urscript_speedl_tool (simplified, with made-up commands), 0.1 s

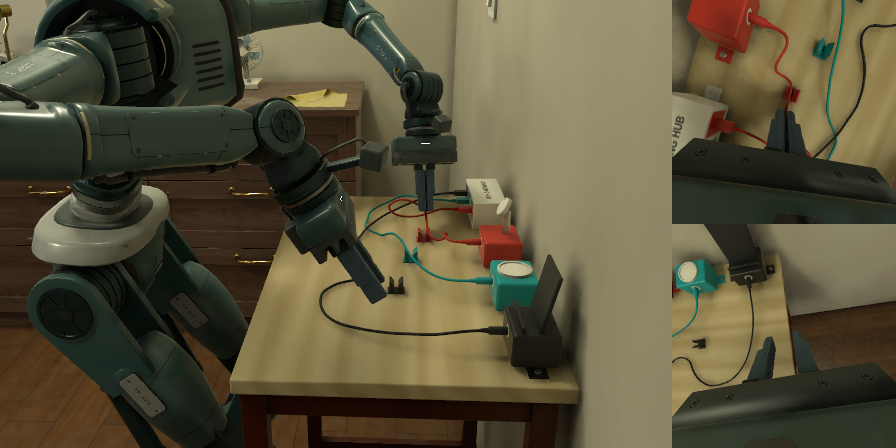R 36 362 707, 52 85 0, 0 0 -100, 26. L 153 444 1173, 2 92 -38, -100 0 -5, 2. Base. Camera 496, -1 38 93, 100 2 0

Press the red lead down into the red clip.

right: speedl(in_tool([0.000, 0.000, 0.000, 0.00, 0.00, 0.00]), a=5)
right: rq_move(194)
left: speedl(in_tool([0.000, 0.000, 0.000, 0.00, 0.00, 0.00]), a=5)
left: rq_move(255)
set_base([0.000, 0.000, 0.00])
